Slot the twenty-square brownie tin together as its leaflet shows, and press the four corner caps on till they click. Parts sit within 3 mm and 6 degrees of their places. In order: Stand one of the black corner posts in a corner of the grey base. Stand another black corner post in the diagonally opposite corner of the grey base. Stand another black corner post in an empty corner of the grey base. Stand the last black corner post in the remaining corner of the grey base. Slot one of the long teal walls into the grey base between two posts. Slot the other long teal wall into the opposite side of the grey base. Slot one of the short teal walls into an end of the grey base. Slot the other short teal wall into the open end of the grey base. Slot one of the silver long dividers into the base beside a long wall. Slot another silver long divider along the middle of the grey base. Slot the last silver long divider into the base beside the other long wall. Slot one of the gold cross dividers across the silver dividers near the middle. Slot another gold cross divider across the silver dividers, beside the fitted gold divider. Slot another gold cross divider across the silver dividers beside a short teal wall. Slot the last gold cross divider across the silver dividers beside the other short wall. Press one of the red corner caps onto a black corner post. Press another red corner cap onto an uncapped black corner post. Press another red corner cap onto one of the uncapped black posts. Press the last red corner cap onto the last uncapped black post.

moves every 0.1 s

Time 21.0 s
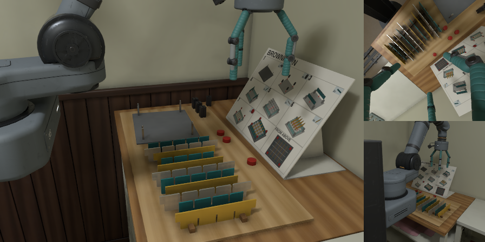C523 R541545418500600500475500597128e486460399

hold
B500503502
B500512507
B500524515
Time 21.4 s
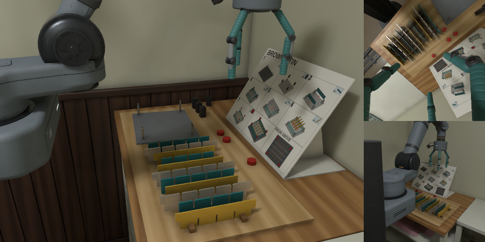C523 R541545420500600501474499597128e485460402

B500536522
B501546528
B502554533
B504559537
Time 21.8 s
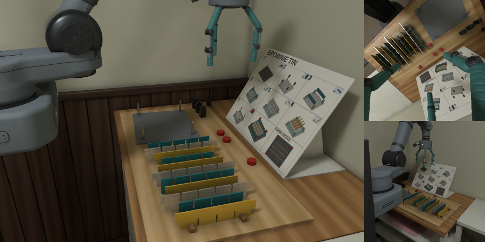C523 R530545450500600500466500594128e477460427

B506563539
B507564540
B509562539
B511557536
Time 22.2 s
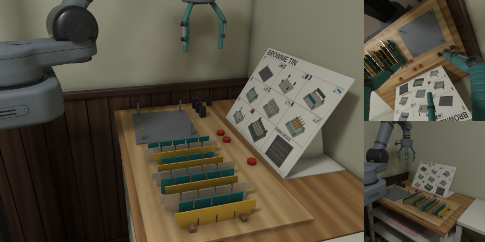C523 R514545493500600500455500589128e464460463

B511551532
B510543528
B509534522
B507523515
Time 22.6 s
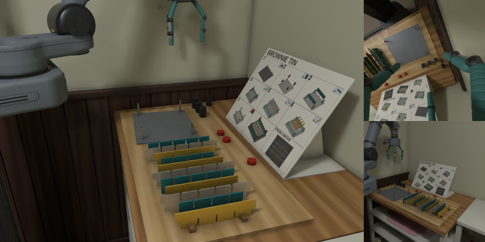C523 R500545525500600499447501585128e454460489

B504511508
hold
hold
hold
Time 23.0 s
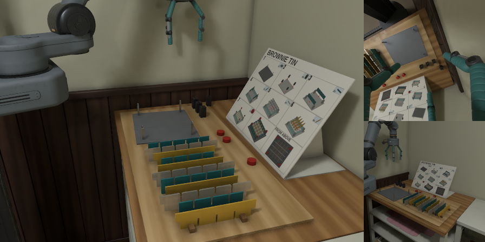C523 R500545526500600500446500584128e453460493

hold
hold
hold
hold
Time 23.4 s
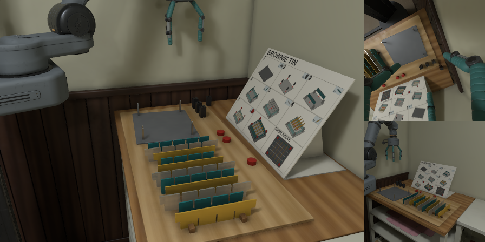C523 R500545527500600500446500584128e453460492

R500501500
R500505500e500505500
R500513500e500513500
R500520500e500519500
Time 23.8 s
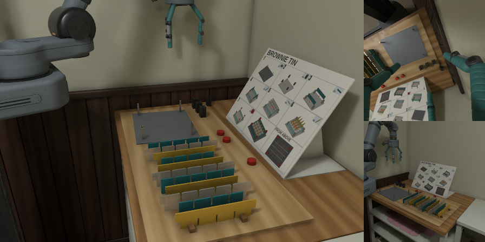C523 R500549527500600500446500584128e453462493

R500525500e500521501
R500524500e500521500
R500522500e500521500
R500520500e500521500
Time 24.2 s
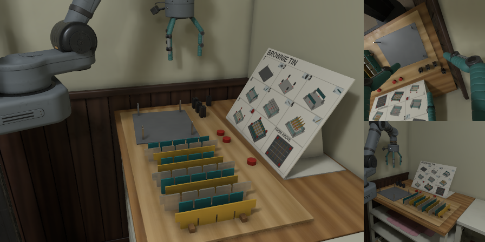C523 R500559527500600500446500584128e453472493

R500520500e500521500
R500521500e500521500
R500518500e500520499
R500511500e499516499
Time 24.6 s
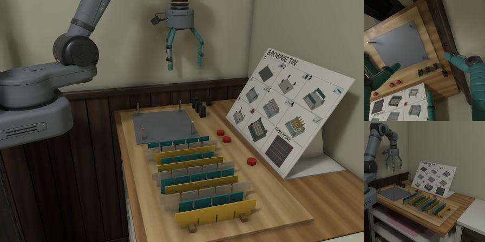C523 R500567527500600500446500584128e453481493

R500503500
hold
hold
hold
hold
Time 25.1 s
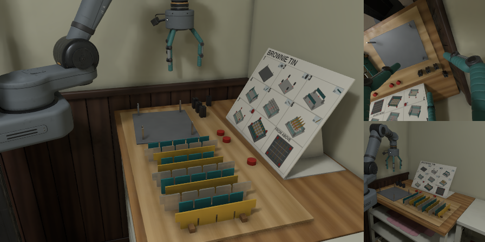C523 R500567527500600500446500584128e453483493

R503505503500502500460
R506511506500504500460
R512520512500507500460
R518528518500510500460
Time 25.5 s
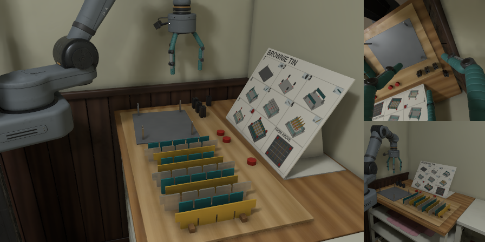C523 R502572530500600500452500588114e456486496

R522534522500513500460
R524538523501514500460
R521538521501513499460
R517535517501510499460
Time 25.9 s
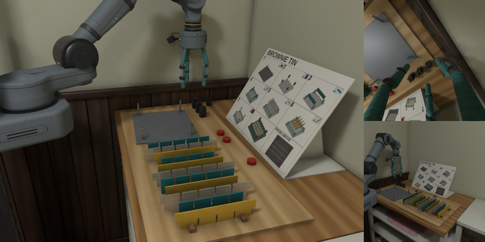C523 R511586538498600499468500595083e467499505

R510526511501506499464
R505517505
R502507501
R500502500
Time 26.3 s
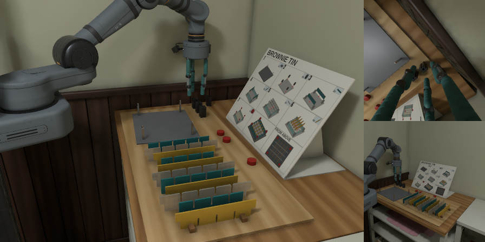C523 R515596542499600500475500597043e470504508

hold
hold
hold
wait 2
R501504500
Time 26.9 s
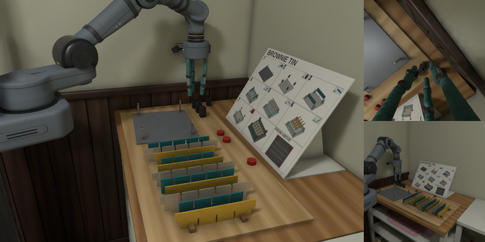C523 R515596542499600500475500597043e470504508

R501509500
R501514500
R500517500
R500516500
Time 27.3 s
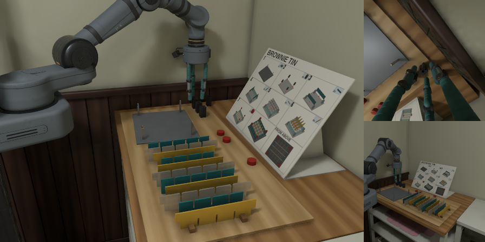C523 R515602542499600500475500597043e471506509

R500511500500500499476
R500506500
hold
hold
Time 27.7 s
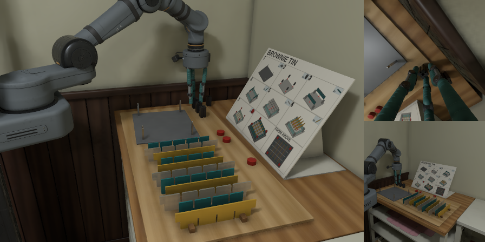C523 R515605542500600500475500597033e472507510

hold
hold
hold
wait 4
R500499500500500500474
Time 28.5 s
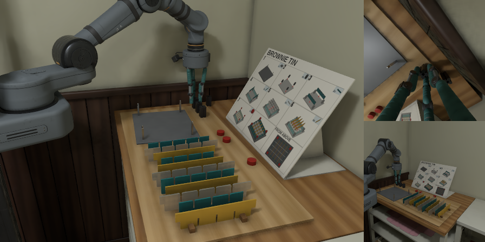C523 R515605542500600500475500597026e471507510

R500494500
R500487500
R500476500
R499466500
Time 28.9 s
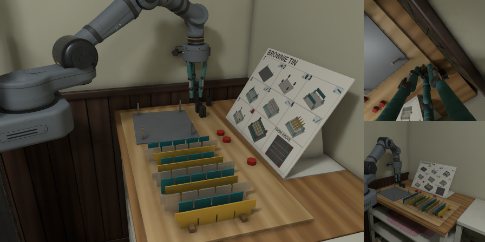C523 R515597542500600500475500597026e470505508

R495462498
R490465495
R475478489
R461492484500501501500
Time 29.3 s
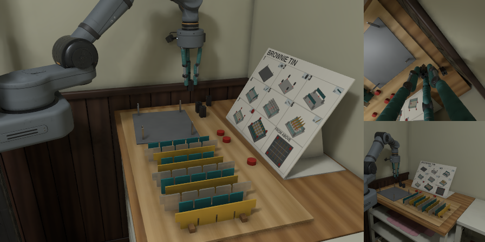C523 R507585539500600501475499597026e464495504

R453498481
R450499479499502501500
R450500479
R450500479499502501500
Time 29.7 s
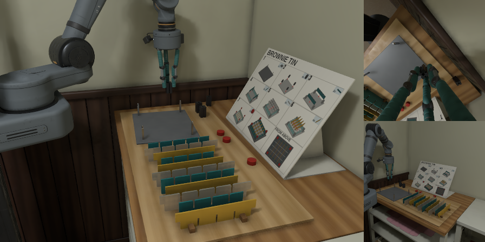C523 R486585530501600501477499597026e448483497

R450500479499502501500
R451500479
R454501481499501501500
R459502483499502501500
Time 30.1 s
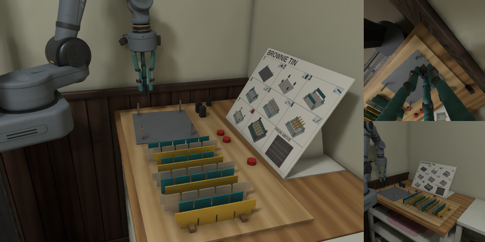C523 R467585522501600501479499598026e431476490

R473506489
R487509494
R496507498
hold
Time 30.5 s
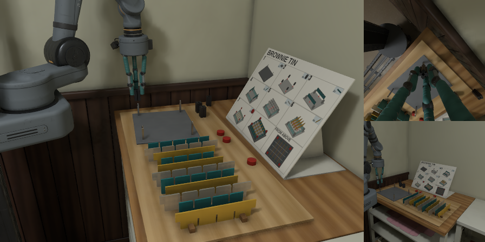C523 R459588519500600500481500598026e427475488

R500500500
hold
hold
hold
hold
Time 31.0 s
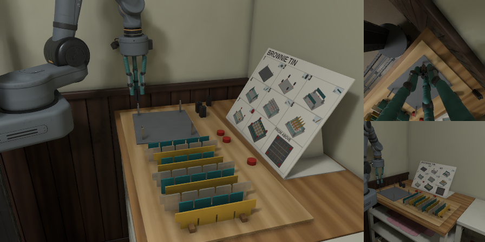C523 R459588519500600500481500598026e427475488

hold
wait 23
R500502500
R500505500499501500500
R501506499
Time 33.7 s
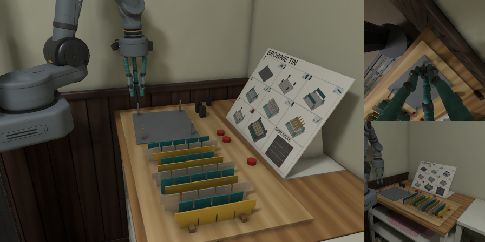C523 R459589519500600500481500598026e428475489

R501506499500501500500
R500505499
R500504500
R500505500
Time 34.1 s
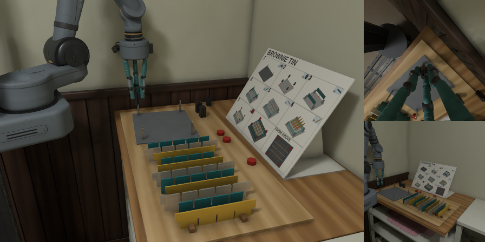C523 R460592519500600500482500598026e429476491

R500505500
R500503500
hold
hold
hold
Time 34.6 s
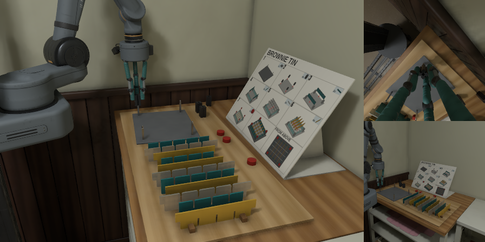C523 R460593519500600500482500598026e430476491

hold
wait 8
R500506500
R500512500
R500517500
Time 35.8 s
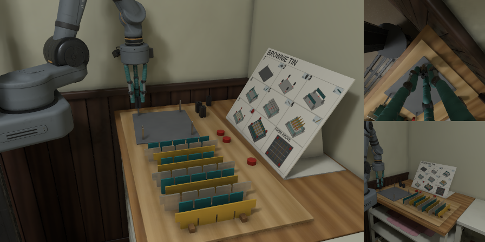C523 R460596519500600500482500598026e431477493

R500520500
R500518500
R500514500
R500507500
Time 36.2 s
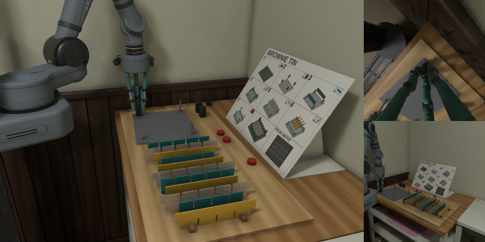C523 R460604519500600499482500598026e436479498

hold
hold
hold
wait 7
R500501500500500500513
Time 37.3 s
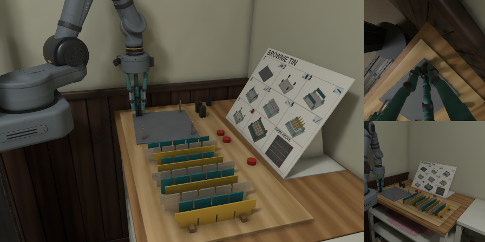C523 R460604519500600500482500598026e436479498

hold
hold
hold
hold
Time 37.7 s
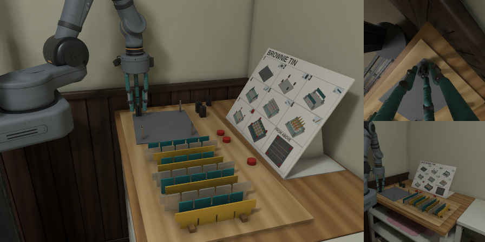C523 R460604519500600500482500598039e437480498

R500496500
R500491500
R501482500
R503473500500500500504
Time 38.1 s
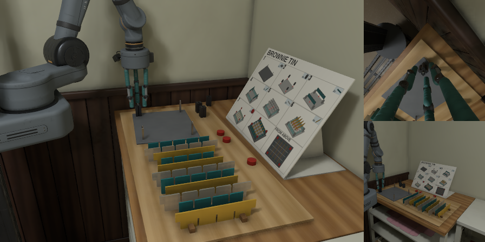C523 R460598519500600500482500598039e434478495

R512474502500499500500
R525483505
R538493508500499501500
R546498510500498501500
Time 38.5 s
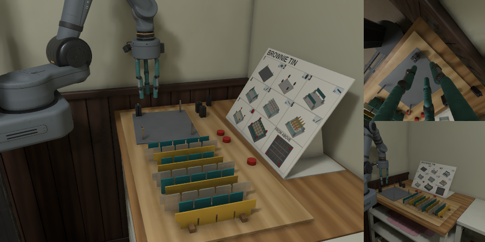C523 R472591521499600500481500598043e437478493

R548500510500498500500
R548500510500498499500
R548500510
R548500510501499499500
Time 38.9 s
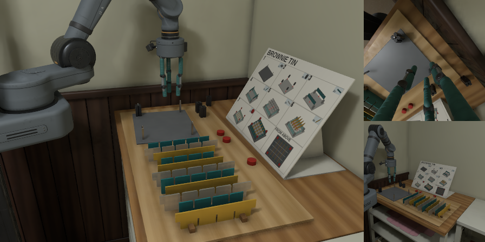C523 R491591525499600499478501598043e452484497

R548500509501498499500
R548500510501498499500
R544503509501498499500
R537508508
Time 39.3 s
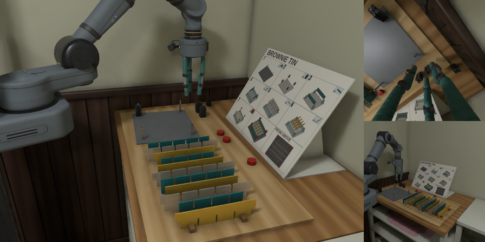C523 R513592529499600499475500597043e467494499

R525511505
R511512503
R503508502
R500503501
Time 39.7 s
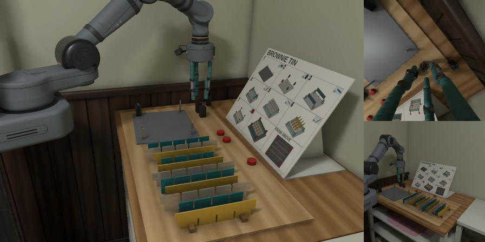C523 R518596530499600500475500597043e472500501

hold
hold
hold
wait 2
R500504500
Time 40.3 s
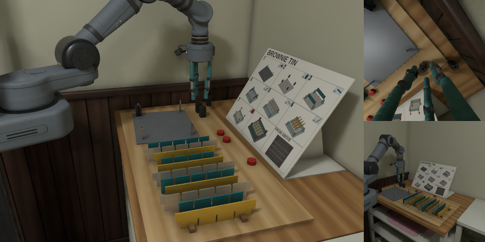C523 R518596530500600500475500597043e472500501

R500509500500499500500
R500514500
R500517500
R500515500
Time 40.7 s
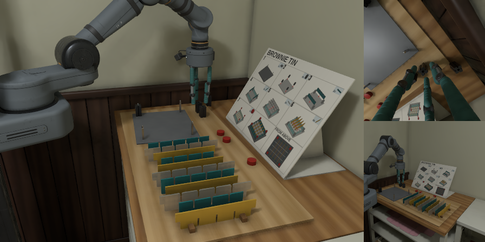C523 R518602530500600500474500597043e473502502

R500511500500500500476
R500505500
R500502500
hold
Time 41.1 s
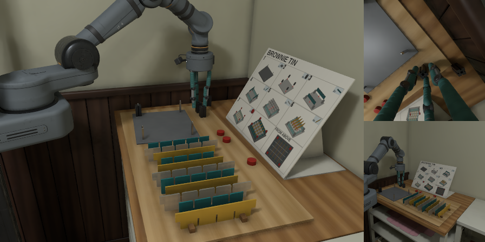C523 R518605530500600500474500597031e474503502

hold
hold
hold
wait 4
R500500500500500500474
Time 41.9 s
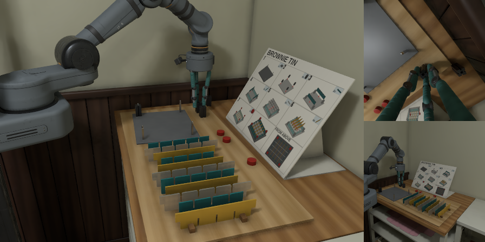C523 R518605530500600500474500597026e474503502

R500495500
R500488500
R500478500
R500470499
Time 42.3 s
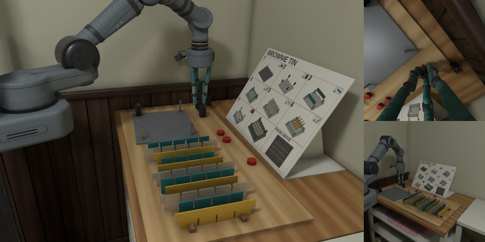C523 R518600530500600500474500597026e473501501

R499466496
R498467491
R497478478500501501500
R495491464500502501500
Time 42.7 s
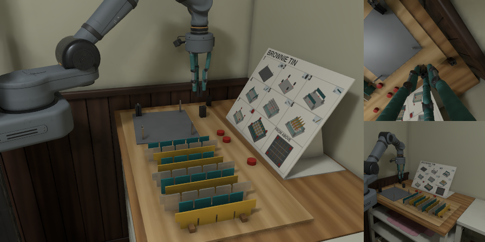C523 R517587526500600500475500597026e469494496

R494498454
R492499451499502500500
R491500451499502500500
R491500451499502501500
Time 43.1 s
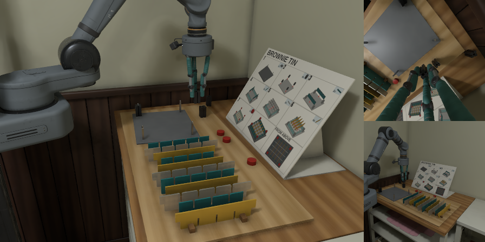C523 R514586508500600501477499597026e465486484

R493500450e492490477
R493500452499501501500
R492501456499502500500
R493502461
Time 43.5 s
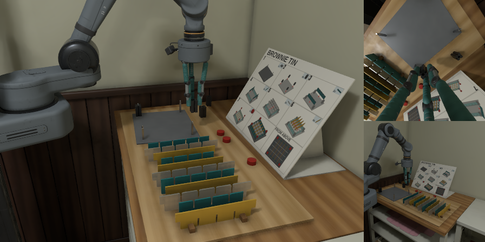C523 R510586484500600501480499598026e461481473

R496506475499501501500
R499509489
R500507497
hold
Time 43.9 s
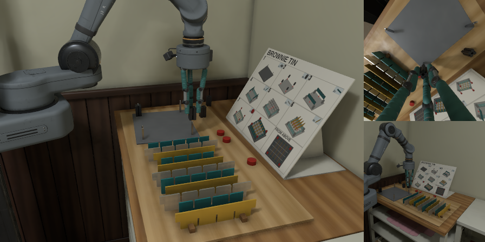C523 R509589477499600500481500598026e462481470

hold
hold
hold
hold
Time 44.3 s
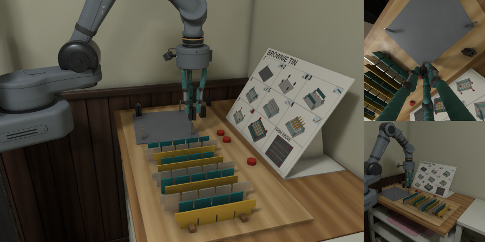C523 R509589477499600500481500598026e462481470

hold
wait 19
R501502500
R502504500
R501505500
